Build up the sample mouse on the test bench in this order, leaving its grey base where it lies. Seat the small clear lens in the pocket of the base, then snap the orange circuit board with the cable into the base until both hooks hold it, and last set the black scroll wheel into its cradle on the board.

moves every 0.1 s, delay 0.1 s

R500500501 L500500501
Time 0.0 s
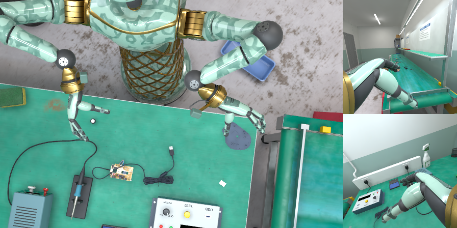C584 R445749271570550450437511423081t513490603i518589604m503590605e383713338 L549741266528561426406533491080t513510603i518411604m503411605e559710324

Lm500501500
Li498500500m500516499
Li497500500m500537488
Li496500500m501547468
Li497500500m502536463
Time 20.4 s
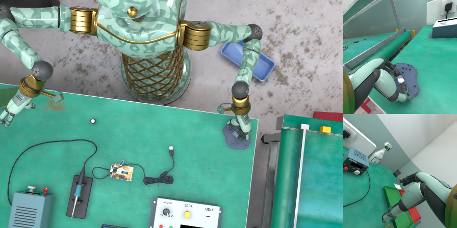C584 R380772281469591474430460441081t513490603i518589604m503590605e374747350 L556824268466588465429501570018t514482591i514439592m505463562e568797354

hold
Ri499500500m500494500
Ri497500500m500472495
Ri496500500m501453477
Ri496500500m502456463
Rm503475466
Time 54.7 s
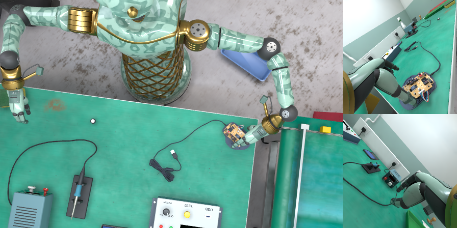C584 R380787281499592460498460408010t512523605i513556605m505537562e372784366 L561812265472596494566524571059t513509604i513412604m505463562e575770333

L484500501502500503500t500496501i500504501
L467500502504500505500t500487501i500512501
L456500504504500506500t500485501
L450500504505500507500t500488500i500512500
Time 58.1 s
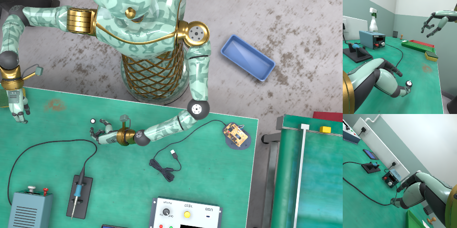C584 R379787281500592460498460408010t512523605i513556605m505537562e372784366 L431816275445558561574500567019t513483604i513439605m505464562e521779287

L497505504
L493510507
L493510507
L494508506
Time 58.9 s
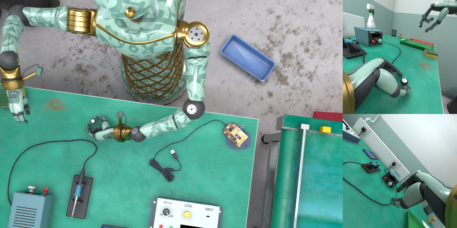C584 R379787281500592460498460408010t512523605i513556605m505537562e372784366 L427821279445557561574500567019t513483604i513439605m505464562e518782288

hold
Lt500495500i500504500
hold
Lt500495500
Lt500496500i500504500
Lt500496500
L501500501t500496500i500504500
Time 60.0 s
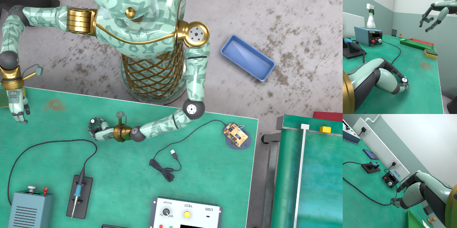C584 R379787281500592460498460408010t512523605i513556605m505537562e372784366 L427821279445558561574500567007t513475605i513446606m505464562e518782288

Lt500492498i501507498m500500497
hold
Lt500491498i500508498m500500497
Lt501492498m500500497
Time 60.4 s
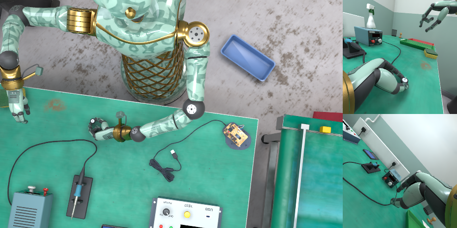C584 R379787281500592460498460408010t512523605i513556605m505537562e372784366 L427821279445558561574500567006t513474604i513447605m505464560e518782288

L501497501i501508498
L501494501m500500497
L501490501
L501486501
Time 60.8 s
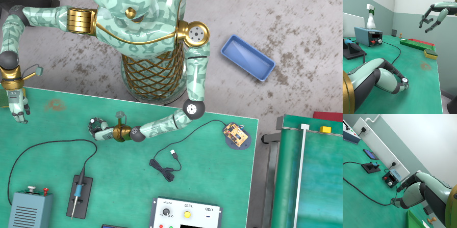C584 R379787281500592460498460408010t512523605i513556605m505537562e372784366 L427820279445558561574500567005t513474604i513448605m505463557e518781288

L501488502m500500498
L501494502
hold
Lm500499498
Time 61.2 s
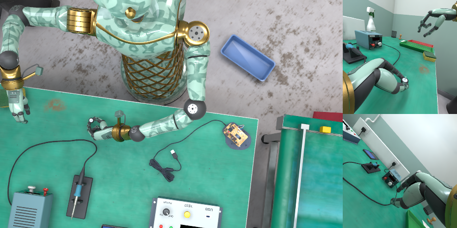C584 R379787281500592460498460408010t512523605i513556605m505537562e372784366 L427815279445558561574500567005t513474604i513448605m505463554e518777287

hold
L506495501498503499500
L514486500495508496500
L523484500492511493500e509484499
L531489500490512493500e515487500
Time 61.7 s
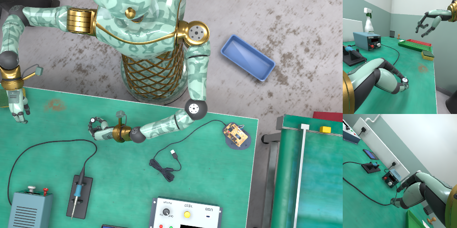C584 R379787281500592460498460408010t512523605i513556605m505537562e372784366 L430813278450561562578500563006t513474604i513448605m506462553e520774287

L536494499489512494500e519490502
L538497500487511496500e523492503
L539498500486509499500e527494505
L540499500485507501500e534499509
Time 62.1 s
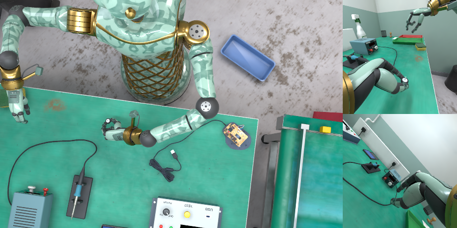C584 R379787281500592460498460408010t512523605i513556605m505537562e372784366 L445810278467575557588503548006t513474604i513448605m506462553e529769287

L541499501484507503500
L541499501484509504500
L541499501485510504500
L540500500486510504500
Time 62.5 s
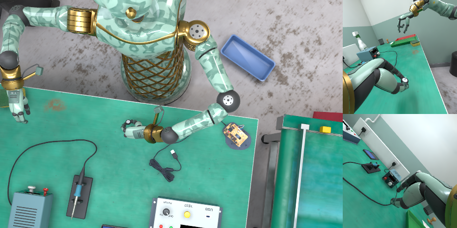C584 R380787281500592460498460408010t512523605i513556605m505537562e372784366 L463810277469586541592517536006t513474604i513448605m506462553e545769293

L539500500486511504500
L539500500487512503500
L540500500487512503500
L539500500487512503500
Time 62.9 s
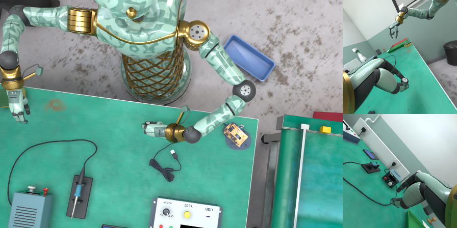C584 R379787281500592460498460408010t512523605i513556605m505537562e372784366 L481810276469591526595528515006t513474604i513448605m506462553e557771301

L539500500488513502500
L539500500488514501500
L538500500487513500500
L537500500487513500500
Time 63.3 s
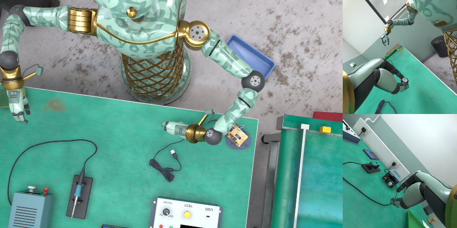C584 R380787281500592460498460408010t512523605i513556605m505537562e372784366 L498810275470594514594532491006t513474604i513448605m506462553e564772308

L537500500487513499500
L537500499487512498500
L537500499487512498500
L537500500486512498500
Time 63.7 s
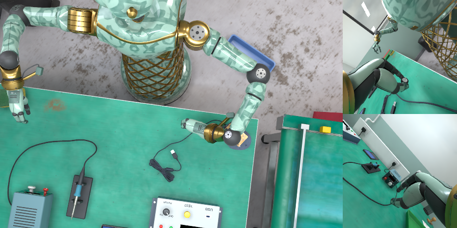C584 R380787281500592460498460408010t512523605i513556605m505537562e372784366 L514810274472596500591527467006t513474604i513448605m506462553e568771313

L537500500486511498500
L537501500486511499500
L538501500485511499500
L538501500485510500500
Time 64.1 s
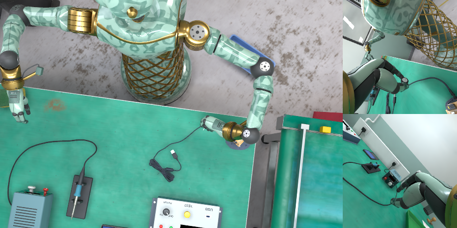C584 R380787281500592460498460408010t512523605i513556605m505537562e372784366 L531810273472595484583516447006t513474604i513448605m506462553e570770318

L538503500485510501500
L538507500486510502500
L531511500488508502500
L519515500492505501500
